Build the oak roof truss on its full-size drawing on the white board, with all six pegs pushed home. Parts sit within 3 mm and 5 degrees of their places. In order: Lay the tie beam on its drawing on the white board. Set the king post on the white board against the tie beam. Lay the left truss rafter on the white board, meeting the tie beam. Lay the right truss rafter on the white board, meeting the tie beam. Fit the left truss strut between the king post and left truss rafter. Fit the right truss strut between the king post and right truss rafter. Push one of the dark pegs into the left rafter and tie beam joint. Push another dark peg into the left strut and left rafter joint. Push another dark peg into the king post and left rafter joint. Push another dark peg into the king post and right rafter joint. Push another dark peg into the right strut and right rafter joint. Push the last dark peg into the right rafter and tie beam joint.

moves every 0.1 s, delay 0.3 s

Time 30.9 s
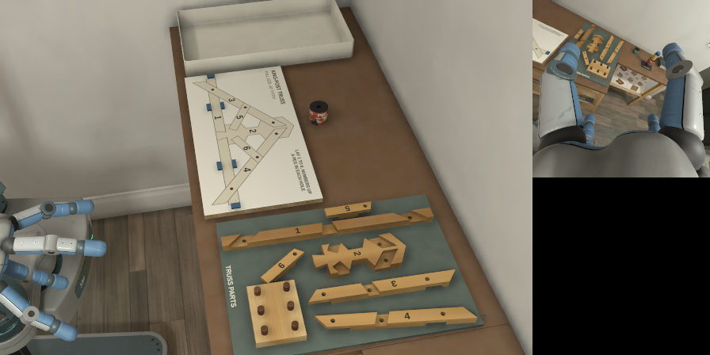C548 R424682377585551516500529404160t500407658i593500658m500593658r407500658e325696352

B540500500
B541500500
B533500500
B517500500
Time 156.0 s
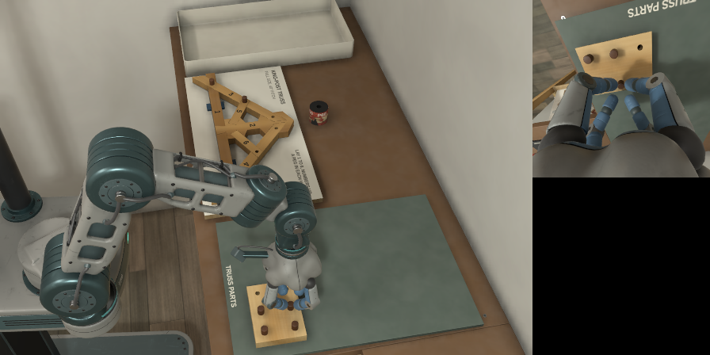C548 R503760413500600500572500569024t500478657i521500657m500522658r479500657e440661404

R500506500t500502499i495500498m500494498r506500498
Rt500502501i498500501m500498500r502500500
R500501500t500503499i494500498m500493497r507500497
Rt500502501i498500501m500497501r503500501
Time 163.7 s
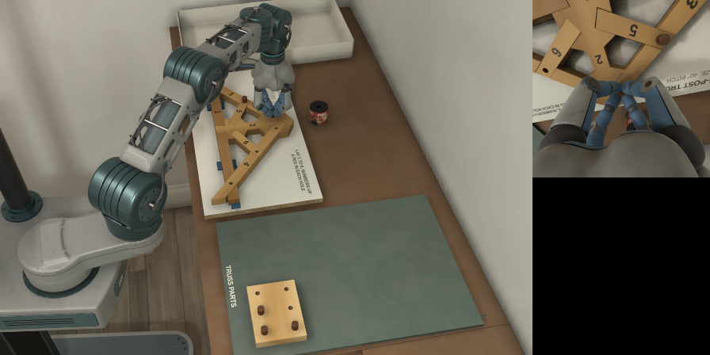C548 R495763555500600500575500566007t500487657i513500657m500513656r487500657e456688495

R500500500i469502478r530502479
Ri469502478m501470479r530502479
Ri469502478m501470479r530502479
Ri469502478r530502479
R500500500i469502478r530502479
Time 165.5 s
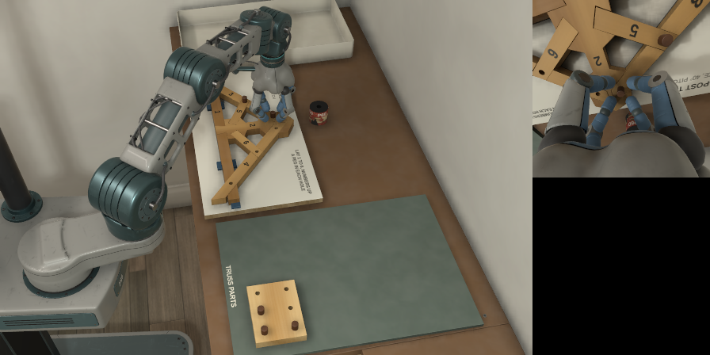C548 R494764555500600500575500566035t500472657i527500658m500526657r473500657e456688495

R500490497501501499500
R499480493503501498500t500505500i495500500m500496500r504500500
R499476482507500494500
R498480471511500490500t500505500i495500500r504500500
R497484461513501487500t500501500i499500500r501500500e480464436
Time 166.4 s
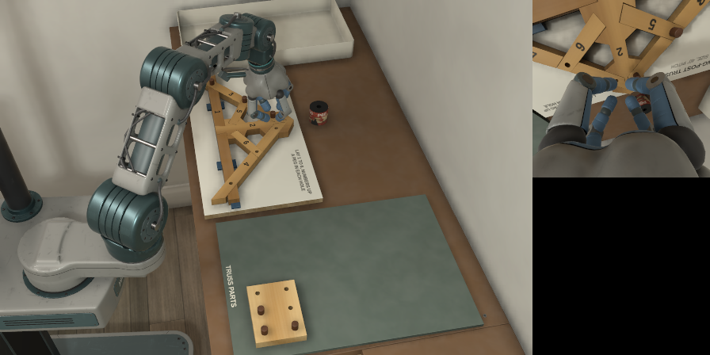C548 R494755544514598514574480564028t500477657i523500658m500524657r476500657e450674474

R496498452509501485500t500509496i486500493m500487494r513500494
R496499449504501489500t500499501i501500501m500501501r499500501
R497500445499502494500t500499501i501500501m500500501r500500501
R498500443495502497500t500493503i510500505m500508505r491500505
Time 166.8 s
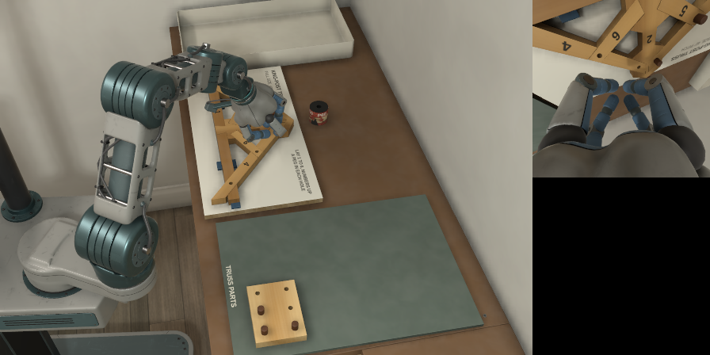C548 R493751524538587532566450556017t500482655i515500655m500518654r483500654e439663450

R498500444494502499500
R497500445494503499500
R497501444493503499500i503500501
R497501443493502499500
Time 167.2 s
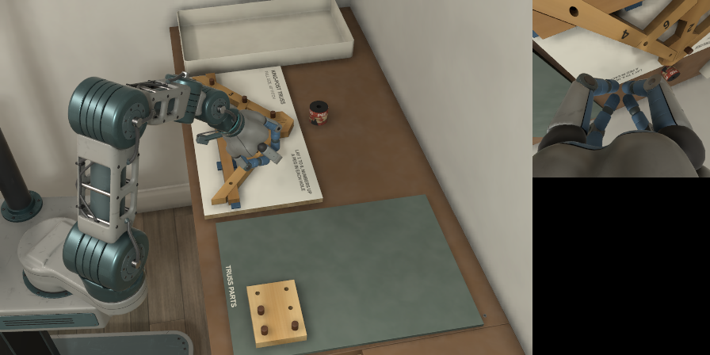C548 R492751501547583530562445556018t500481656i517500656m500518656r482500656e431658432

R498500443493502500500
R498500444492503500500
R498500444492503500500
R498501444492503499500
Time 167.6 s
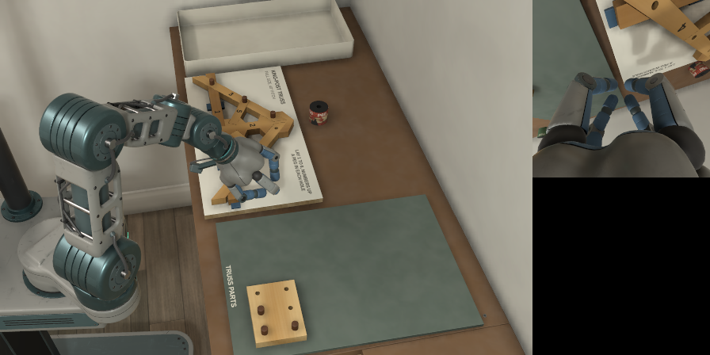C548 R491751476549585521563449558024t500478657i521500657m500521658r479500657e425655418

R498501444492503500500
R498502445492503504500
R498502447492503510500
R499502453494502515500
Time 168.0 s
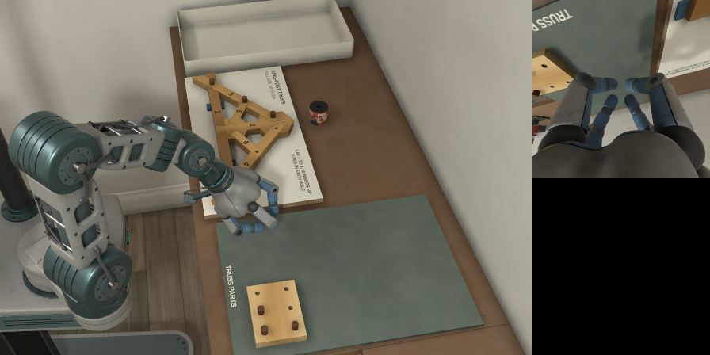C548 R490751452550586510565455561024t500478657i521500657m500521658r479500657e417653406

R500502458495501518500
R501504460497501519500
R501505461499501519500e519505499
R501507464500501518500e523507497
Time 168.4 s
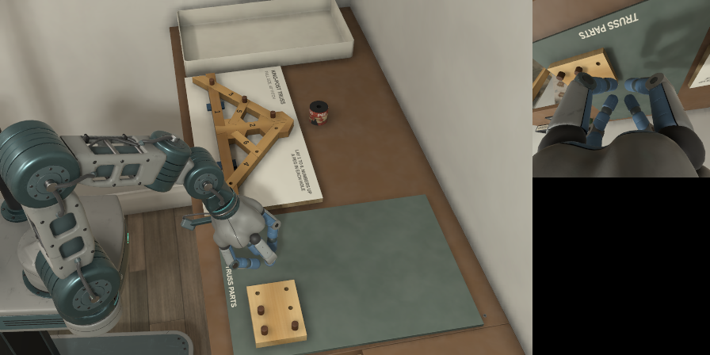C548 R488752431536593500573472562024t500478657i521500657m500521658r479500657e412653400

R500510469501500516500
R501511481501500512500
R501510491501500507500
R500507497501501503500
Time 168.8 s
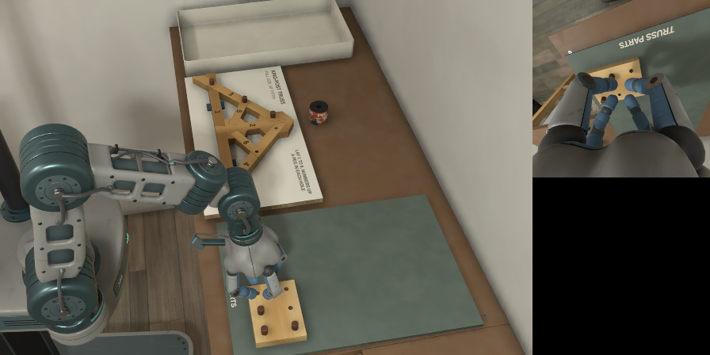C548 R488755414510599499578493562024t500478657i521500657m500521658r478500657e419655400

R500505500500500501500
hold
R500501500
hold
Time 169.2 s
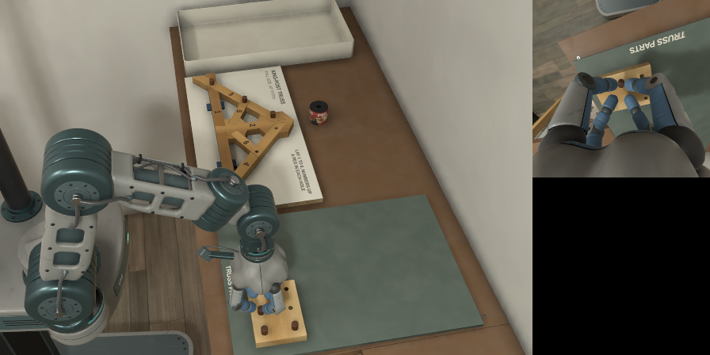C548 R488759411500600500579500562024t500478657i521500657m500521658r478500657e426657400

hold
R500503500500501500500
R500506500
R500510500
R500512500
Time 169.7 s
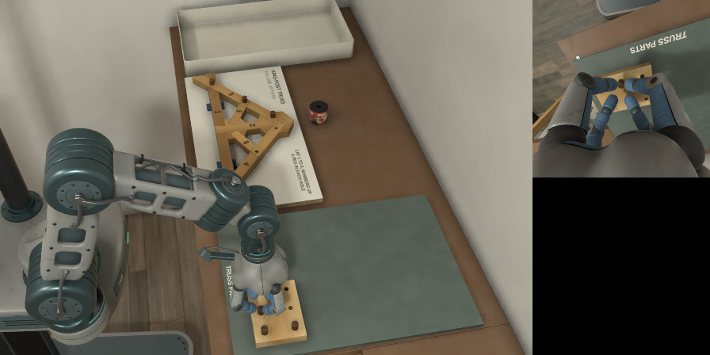C548 R488759411500600500578500562024t500478657i521500657m500521658r478500657e427657400

R500512500
R500510500m500499500r501500500
R500506500t500503499i495500498m500494498r505500498
R500503500t500502500i498500500m500498500r502500500
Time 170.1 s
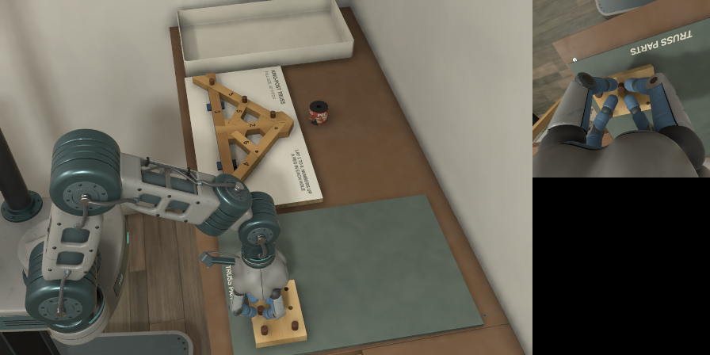C548 R488764411500600500579500562024t500478657i521500657m500521658r478500657e429658400

Rt500503499i494500498m500494498r505500498
Rt500498501i501500501m500501501r499500501
Rt500503499i495500498m500494498r505500498
Rt500503501i498500501m500497501r502500501
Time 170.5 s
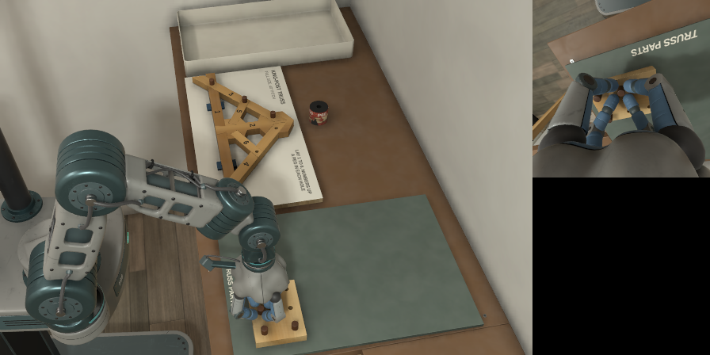C548 R488766411500600500579500562019t500480657i519500657m500518657r481500657e430658401

Ri497500501r503500501
Rt500503501i498500501m500498501r502500501
Rt500505500i496500500m500502500r504500500
Rt500502499i498500499m500497499r502500499
Rt500509495i486500492m500485492r514500492
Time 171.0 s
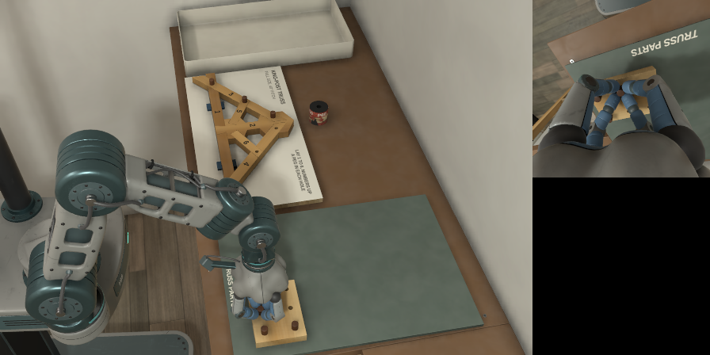C548 R488766411500600500579500562013t500483657i516500657m500514657r484500657e430658401

Rt500516490i474500484m500472483r525500484
Rt500520488i469500479m500468478r531500479
R500498500t500519488
R500496500r529500480
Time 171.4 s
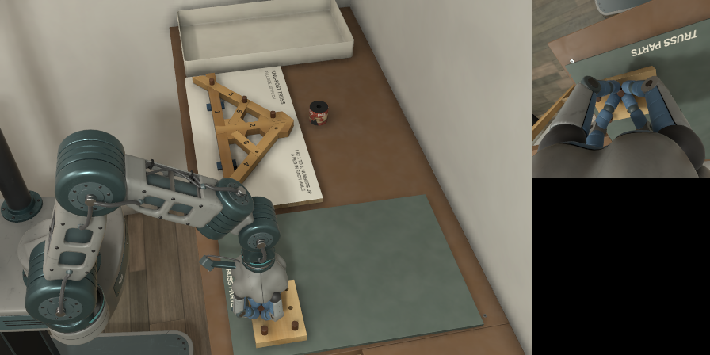C548 R488766411500600500579500562010t500485657i514500657m500514657r485500657e430658401

R500493500
R500490500t500518489
R500487500
R500486500
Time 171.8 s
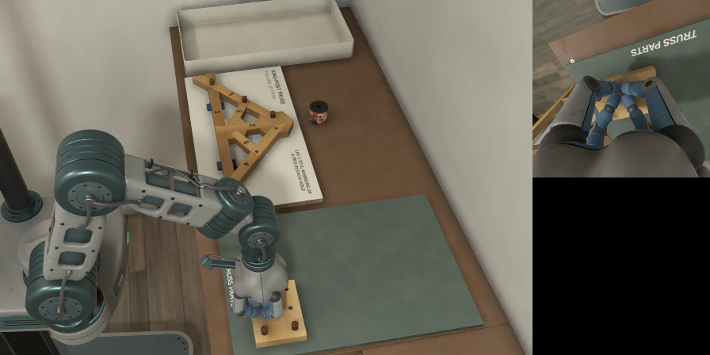C548 R488766411500600500579500562007t500486656i513500657m500513657r487500656e430658400

R500488500
R500492500
R500496500
hold
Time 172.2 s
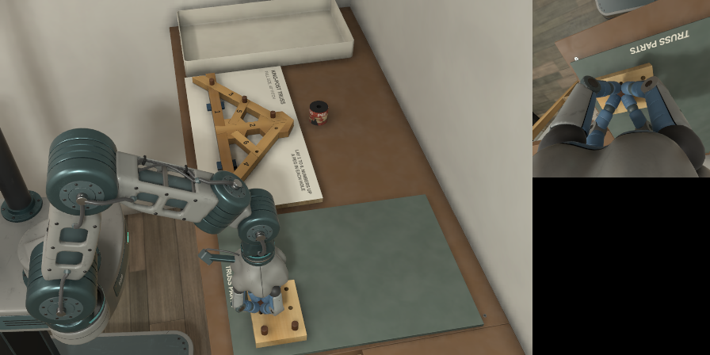C548 R488760411500600500579500562007t500486656i513500657m500513657r487500656e427657400

hold
hold
R500491503500500499500
R500482508500500497500
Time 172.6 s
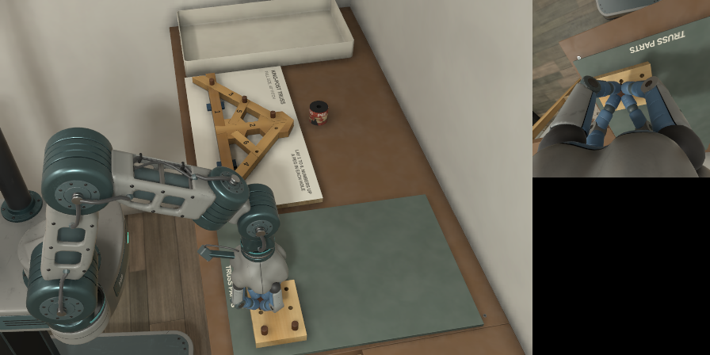C548 R488758411500600500579500562007t500486656i513500657m500513657r487500656e426657400

R500481519499500491500
R500485529498500486500
R500489535499499482500
R500492537500499481500
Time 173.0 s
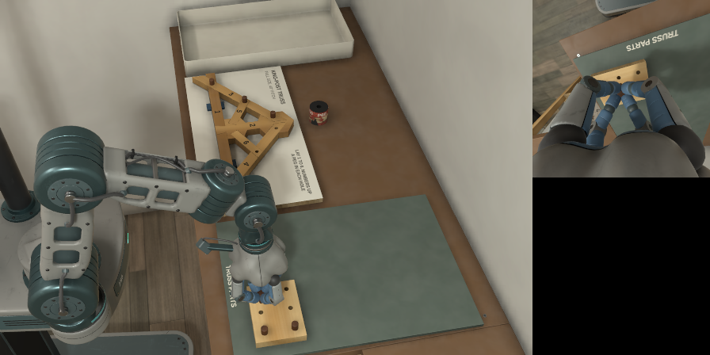C548 R488755412502600500579498561007t500486656i513500657m500513657r487500656e424656400

R500494538502499482500i471501479r529501480
R501496539503499482500i471501479r529501480
R501498542505499483500i471501479r529501480
R501499546507499485500i471501480r529501480
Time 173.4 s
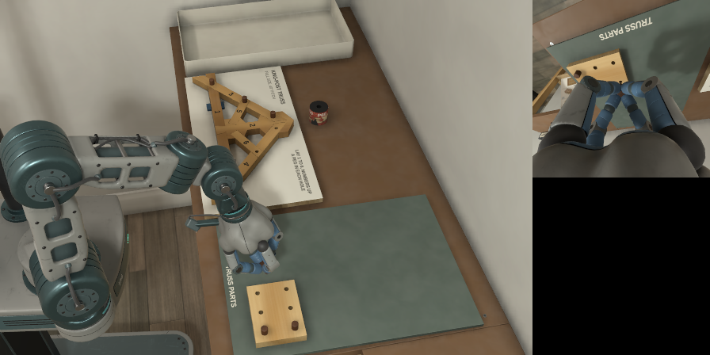C548 R489749428529596499575478562007t500486656i513500657m500513657r487500656e413654401

R502499549508498491500i471501480m500469478r529501480
R503499552507498497500i471502480r529502480
R504499554507498500500i471502480r529502480
R503501554507497501500i471502480r529502480
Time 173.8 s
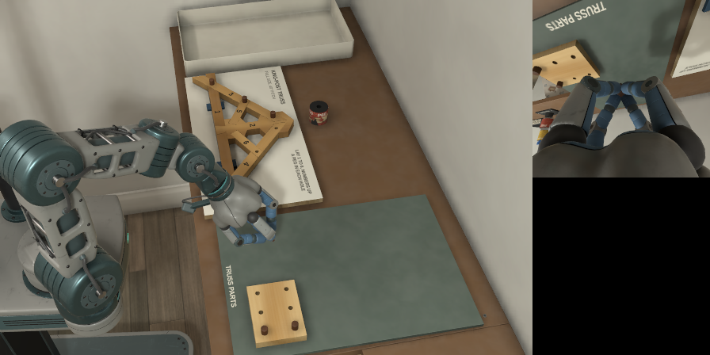C548 R490748444549587505568459561007t500486656i513500656m500513657r487500656e412653401

R503501553507497501500t500517490i471502480r529502480
R504500553507497501500i471502480r529502480
R504499554507497501500i471502480r529502480e514507528
R503500554507498501500i471502480r529502480
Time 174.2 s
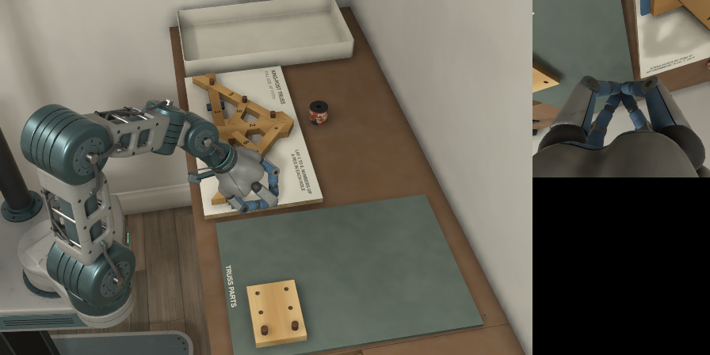C548 R492748469550585517565451558007t500486656i513500656m500513657r487500656e420654411

R502500553506498501500i471502480r529502480
R504500554505498502500i471502480r529502480
R504501554503498505500i471502480r529502480
R504501551500498509500i471502480r529502480
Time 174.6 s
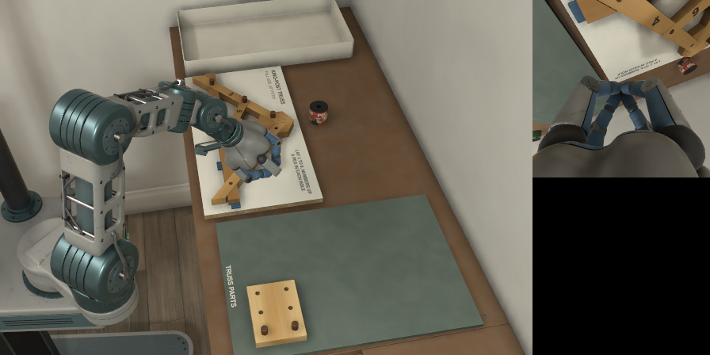C548 R493748489548584525564447556007t500486656i513500656m500513657r487500656e427656423

R504501547496498513500i471502480r529502480
R504501542492499515500i471502480r529502480
R504502540490499515500i471502480r529502480
R504504540490499515500i471502480r529502480
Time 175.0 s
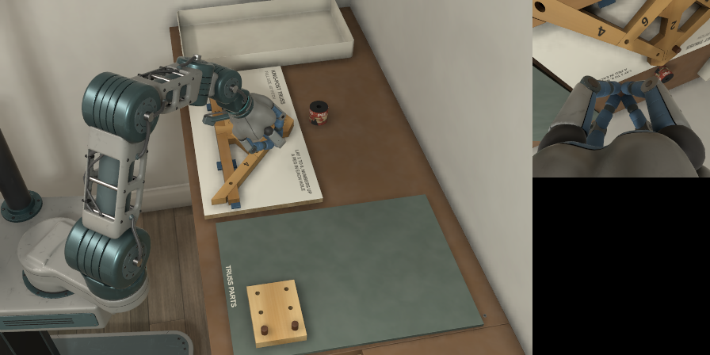C548 R495748515538588529568452556007t500486656i513500656m500513657r487500656e435660438

R505506540489499514500i471502480r529502480
R504507538489500513500i471502480r529502480
R503509532490500512500i471502480r529502480
R503511524491500509500i471502480r529502480
